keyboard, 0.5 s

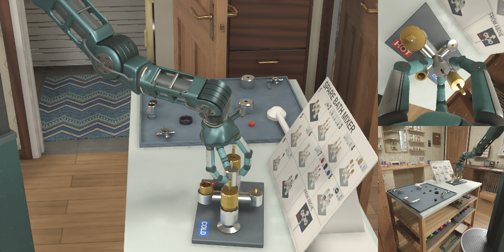R 96 829 1271, 28 96 -5, 25 -12 -96, 40, tips 0 -28 152, 25 14 153, -24 14 153. Base. Camera 956, 0 48 88, 100 1 0

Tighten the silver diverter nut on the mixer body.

> r1 k16 q57 j3 x1
